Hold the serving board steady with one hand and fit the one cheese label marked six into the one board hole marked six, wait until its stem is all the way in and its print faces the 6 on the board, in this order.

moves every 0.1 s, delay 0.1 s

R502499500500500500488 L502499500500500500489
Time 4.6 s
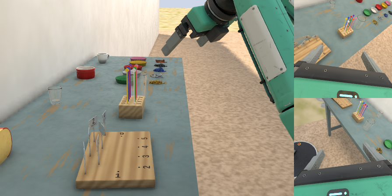C518 R601525561444561444418470549110e704550588 L522529438456565562577491563110e575564351

R497502494499501500500 L499501499499501500500
R490507485498502501481 L496504497497502499489
R482513473496504501500 L491509494494503497500
R475518465495505501488 L487512492491503496489
R471520460494506501500 L485514491490504496500
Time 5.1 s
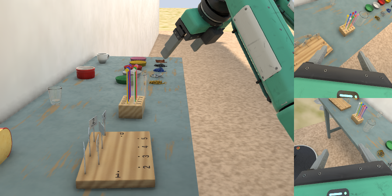C518 R597528555442559444420471552085e701553586 L520531437459568561579493561089e575562350

R471521459494507501488 L486514491490504496490
R472520459494507502500 L486515491490504496500
R472520459493506502488e480524477 L486514491490504496489
R471521459493506502500e478523475 L485514491490505495500
R470521459494506501487e478521474 L485514491490505495489
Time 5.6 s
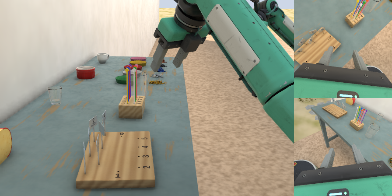C518 R579541532434551445427477565049e692564576 L510540432470582548583497556057e571555348

R471520460494507501500 L485513491491504496500
R471520459494507502488 L486513491490504496489
R471520459494507502500 L486514491490504496500
R471521459494506502488 L485513491490504496489
R471521460494506501500 L485513490490504496500
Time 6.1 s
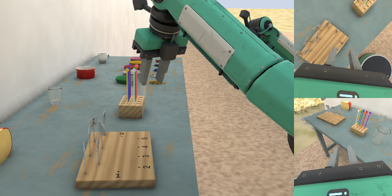C518 R562552510427544448436483575015e681574562 L501548427481592535587499549025e566545348

R471520460494507501500 L485513490490504496500
R478515470495505501500e486509476 L489509493493503497500
R490507486e494494502 L496503497
Re499481522
R503499502e501475528
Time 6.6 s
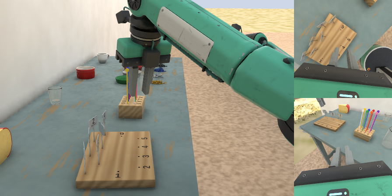C518 R551560496423539450442488581012e673579551 L495553424488596524589500545023e562537348

R501500499500501500488e499476524 L501499499499500500490
R490508486498503500500e491490501 L495505495496502499500
R478516469495505501500e482509474 L488510492493504497500
R471520459494506501500e477514462 L484513490491504496500
R470521459494506501500e478514458 L485513490490504496500
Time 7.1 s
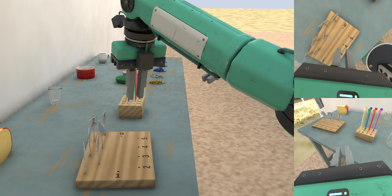C518 R545564488420536452446491584012e670573555 L492556422491598518591501541013e560534349

R471520460494506502500e480515453 L486512491490504496500
R472520460494507502500e482517448 L486511491490504496500
R477516468495506501500 L488509492492504497500
R484511477496504501500e489504471 L492506494495503498500
R493505488e493499487 L497501497497501499500
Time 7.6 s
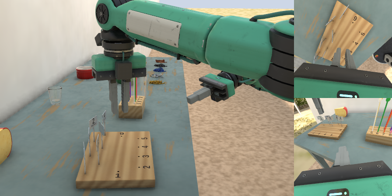C518 R530574469415530457455499589000e660580532 L484563417499600502594500535013e554520353

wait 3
R501499500
L501499500
hold
R502498500
hold
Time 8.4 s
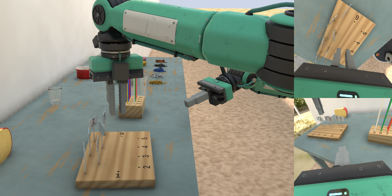C518 R529575467414529458456500590000e659580529 L483563417500600500594500534013e552517355

hold
hold
L503513499
L503527498
L504534497501500500500
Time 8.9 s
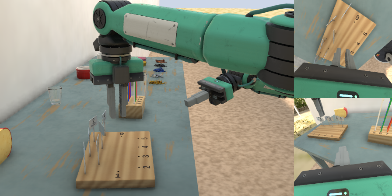C518 R529575467414529458456500590000e659580529 L483565417500600500594500534013e553518354

L503532498501500501500
L504532498
L504530498
L503523498
L501513499
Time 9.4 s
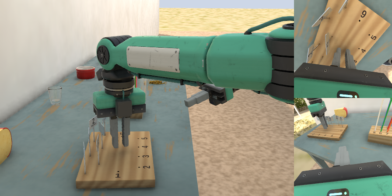C518 R529575467414529458456500590000e659580529 L485585416500600500594500534013e554521353

L501508499
L503506501
L508505505
L515505512
L522505518
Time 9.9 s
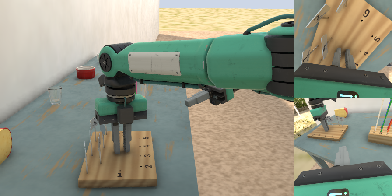C518 R529575467414529458456500590000e659580529 L485587417499600501594501534013e554520353

L529505523
L532505526
L532505526
L532505526
L531505525
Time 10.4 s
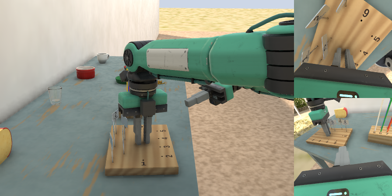C518 R529575467414529458456500590000e659580529 L499587429499600500594501534012e553520354

L526505521
L519505514
L512505507
L507504502
L505498501
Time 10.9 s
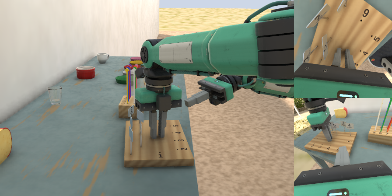C518 R529575467414529458456500590000e659580529 L507587437499600500594501534011e551516356

L504490501501501500500
L502472501504503501500e507514492
L502461501507505501500e510517489
Re496491508 L502471500506504501500
Re493483517 L502488500
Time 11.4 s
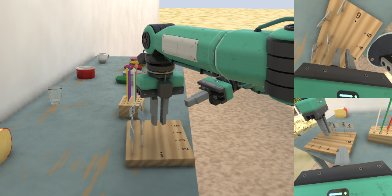C518 R529575467414529458456500590000e659580529 L508578438499600506595500531013e554521353

Re491478521
Re491478520
R500500499e492483512 L499488498503502501500
R498502497e493490502 L497472495509506502500
R495505495e493495495 L493470489513509502500
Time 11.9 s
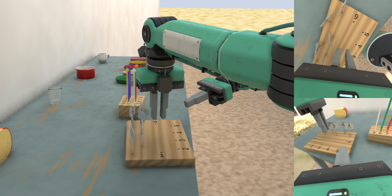C518 R528576467414529458456500590000e655571538 L507572437498599511596499527013e556524352

R491508494e492496490 L489482482514511502500
R489510494e491496488 L485495477514511503500
R489510494e490495488 L482502474514510503500
R491507495e491496490 L485503476512509503500
R494504496e493496492 L489501482509507502500
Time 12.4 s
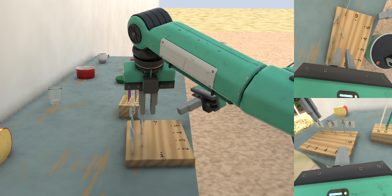C518 R523580464414529458456500590000e652569534 L501566428498594534599499510013e566541346

R497502498e495497494 L495499490505504501500
R500500499e497498497 L499499496
Re498499498 L501499499
hold
hold
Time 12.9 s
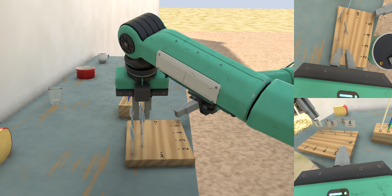C518 R521582463414529458456500590000e650569532 L497567423499591542600500503013e569546345

hold
hold
L503498500
hold
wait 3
Re496492503
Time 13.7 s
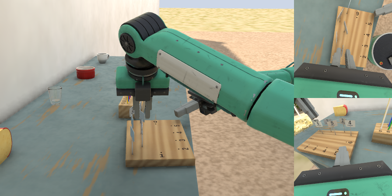C518 R521582463414529458456500590000e650569532 L497567423499591542600500503013e569546345

Re494487506
R501500500e493487506
R499505499 L502505501
R497508499 L502510501500499500500
R498510498 L502512501
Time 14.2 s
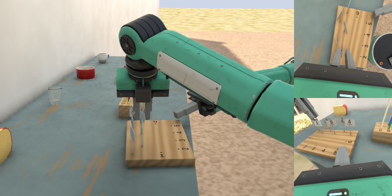C518 R521583463414529458456500590000e649565534 L498569423499591542600500503013e569546345

R500508499 L502510500
R502504500 L502509500
L501508500
L500505500
hold
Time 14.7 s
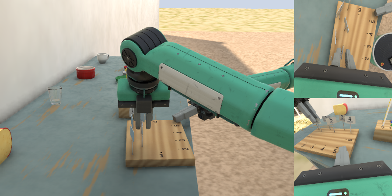C518 R520585462414528458456500590000e649566532 L498574423498591542600500504013e570548345

hold
L502499500500500500487
hold
hold
hold
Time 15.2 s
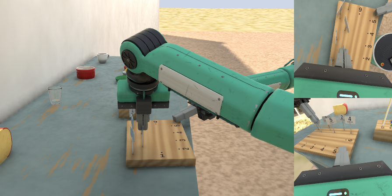C518 R520585462414528458456500590000e649566532 L498574423498591542600500504000e570548345

hold
hold
hold
hold
hold
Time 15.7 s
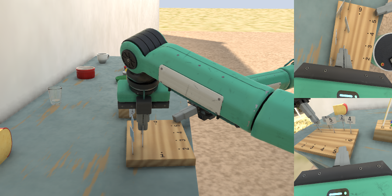C518 R520585462414528458456500590000e649566532 L498574423498591542600500504000e570548345

hold
hold
hold
L501495500
L501491500501500500500
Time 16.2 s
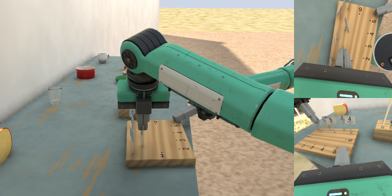C518 R520585462414528458456500590000e649566532 L498574423498591542600500504000e570548345

L501486500
L502483501500499500500
L505483503500495500500
L508485506500489500500
L510488509500484500500
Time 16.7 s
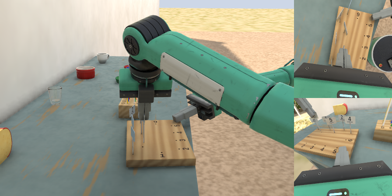C518 R520585462414528458456500590000e649566532 L499567424496590542600500509000e570547345

L511491511500482501500
L509494513500482501500
L506496514500482500500
L504497515500481500500
L503498515500481500500
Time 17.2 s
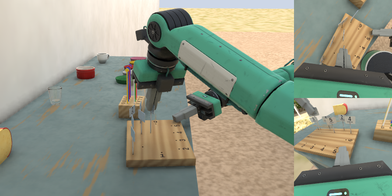C518 R520585462414528458456500590000e649566532 L502564431482590539591501541000e571549345

L503498516500481500500
L502498517500481500500
L502499517500481500500
L502499517500482500500
L503499517500482501500
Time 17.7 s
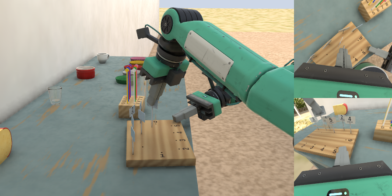C518 R520585462414528458456500590000e649566532 L503564439470591530572501570000e566544347

L503499516500481501500
L503499517500481500500
L503498517501481500500
L503498517501482500500
L503498516500482500500
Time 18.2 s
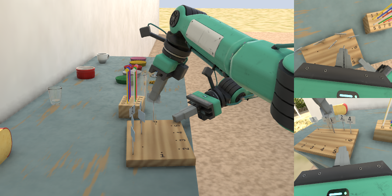C518 R520585462414528458456500590000e649566532 L504564448462590519544500590000e558531351

L503498516500481500500
L503498516500481500500
L503499515500481500500e482445530
L504500513500482500500e485457531
L504504510501485500500e489468527
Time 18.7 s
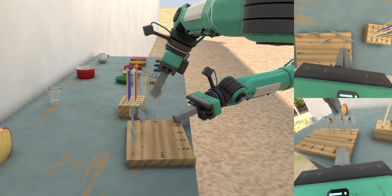C518 R520585462414528458456500590000e649566532 L505564456458590504512501599000e547503362

L502507507501488500500e492477522
L501508504500492500500e494487515
L502506501500496500500
L502502500500498500500
L501500499
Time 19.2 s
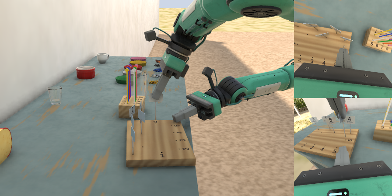C518 R520585462414528458456500590000e649566532 L506568459458591498496500600000e544493372

hold
L501499500
hold
L502502500
L502505500501501500500
L502505500
L501503500
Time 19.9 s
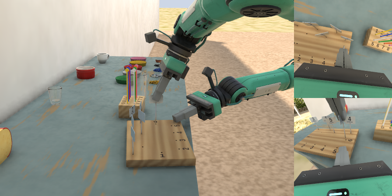C518 R520585462414528458456500590000e649566532 L506569459458591498495500600000e543493372

L501502500
L501502500
L501502500
L501501500
hold
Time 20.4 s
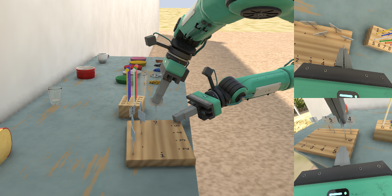C518 R520585462414528458456500590000e649566532 L506571459458591499496500600000e543494372

L501500500
hold
hold
L501503500
L501506500
L501508500
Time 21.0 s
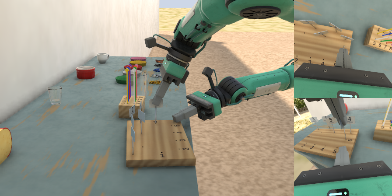C518 R520585462414528458456500590000e649566532 L506573459458591499496500600000e543494372

L501507499
L501504499
hold
hold
L501501500
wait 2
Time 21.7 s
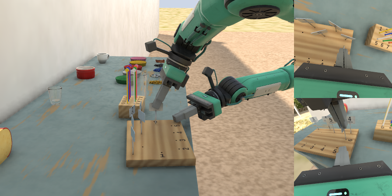C518 R520585462414528458456500590000e649566532 L506575459457590499496500600000e543494373

L501501499500499500514
L501500499500499500513
L501499500
L501497500
L501493500
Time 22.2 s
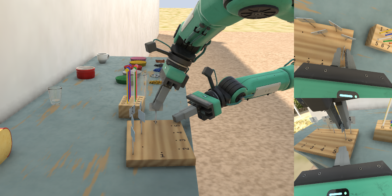C518 R520585462414528458456500590000e649566532 L506575459458591498495500600013e543493374

L501487500
L501480499
L502477495500500499500
L503483486500500493500
L504491476501500486500
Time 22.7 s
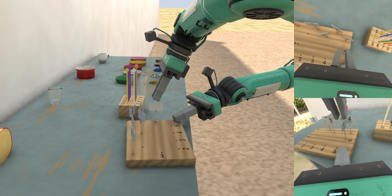C518 R520585462414528458456500590000e649566532 L507567458459591498495500600013e544494370

L504496470501500482500
L505497469501500482500
L505499471501500482500
L505502473500500483500
R502499501 L504511478500500487500
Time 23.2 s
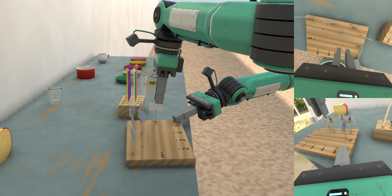C518 R520585462414528458456500590000e649566532 L508566443489599501495499600013e550512358

R504494502 L503521483500500492500
R508487504 L503530491500500496500
R515481507 L502533497
R525480511 L502528499
R533481516500500500540 L502519499
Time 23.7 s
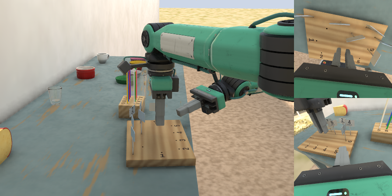C518 R524580464414529458456500590000e650566536 L509579437500600500495500600013e553520355

R538482517 L502509500
R537482517e523505527
R530486513e518502522 L501499500
R521490509e512500515 L501499499
R512495504
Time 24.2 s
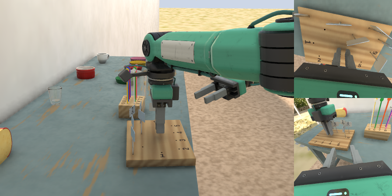C518 R541572473414529458456500590040e662571549 L509583437500600500495500600013e552519355

hold
hold
hold
L501505500500500501500
L500511500
L500512499500500501500
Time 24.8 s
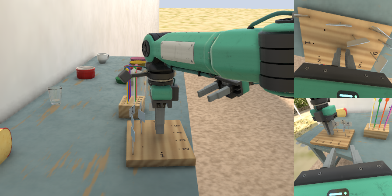C518 R543572473414529458456500590040e664571551 L509584437499600501495499600013e552519355

L500509499
L499505497
L495505493
L490505489
R500499499 L488505487e502504497
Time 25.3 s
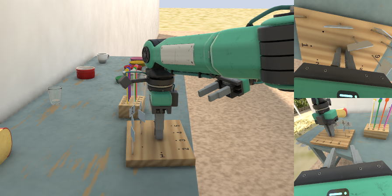C518 R543571473414529458456500590040e664571551 L507587437499600500495499600013e552518355

L487505485
L488505485
L490505488
L493505491
L496505494
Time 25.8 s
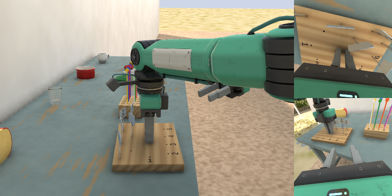C518 R543571473414529458456500590040e664571551 L501587431499600501495499600012e553521354

hold
hold
hold
L495505492
L488505486
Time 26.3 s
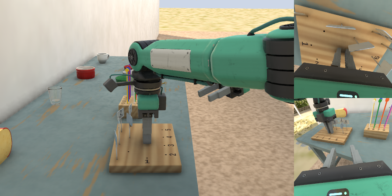C518 R543571473414529458456500590040e664571551 L500587430499600501495499600012e554521354

L482505480
L477505476
L475505474
L475506475
L480506479
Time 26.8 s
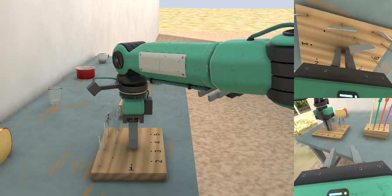C518 R543571473414529458456500590040e664571551 L491587422499600501496499600012e554523353

L486506484
L493506490
L498504494
L500499496
L500491497
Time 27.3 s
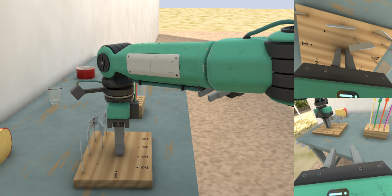C518 R543571473414529458456500590040e664571551 L484587416499600501495499600012e554522353

L502476499
L503460501
L503453501
R501499500 L502451500
L506453500499500502500
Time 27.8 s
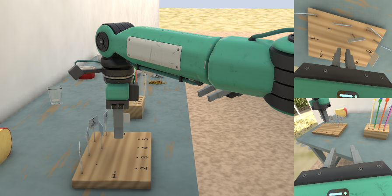C518 R543571473414529458456500590040e664571551 L484574415498600501495499600013e555525353

L513455500499500504527
R502499500 L524462500499500508500
L531468500499500512500e513527492
L528477500499500512500e513523492
L521485500499500508500e509511494
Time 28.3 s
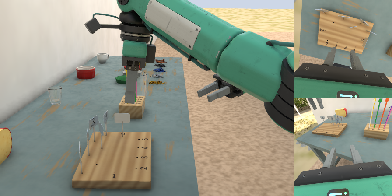C518 R543571473414529458456500590040e664571551 L492552415487599500496500600040e558532351

L511493500500500504500e504502497
hold
hold
hold
hold
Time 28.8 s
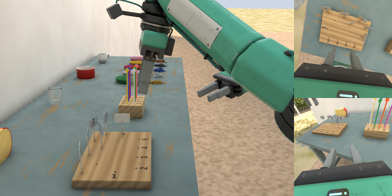C518 R542571473414529458456500590040e664571551 L497549415479598499495500600040e560536349

hold
hold
hold
hold
hold
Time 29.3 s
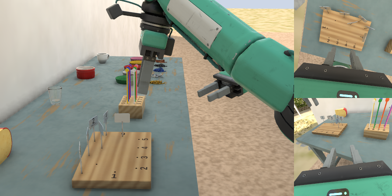C518 R543571473414529458456500590040e664571551 L497549415479598499495500600040e560536349

hold
hold
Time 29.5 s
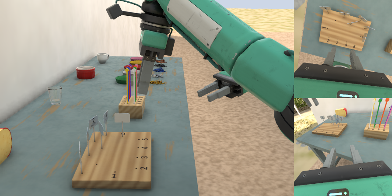C518 R543571473414529458456500590040e664571551 L497549415479598499495500600040e560536349

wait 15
L502498500
done
